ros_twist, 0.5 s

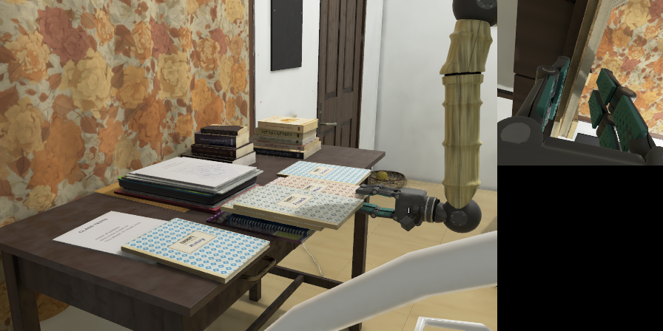R 731 -452 16, 82 -57 0, 0 0 100, 36. Base. Camera 1115 668 426, -7 -96 -27, -100 8 -1

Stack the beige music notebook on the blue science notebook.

twist: {linear: {x: 0.026, y: -0.020, z: 0.001}, angular: {x: 0.01, y: 0.00, z: 0.00}}
gripper: {position: 0.036}
cmd_vel: {linear: {x: 0.000, y: 0.000}, angular: {z: 0.000}}
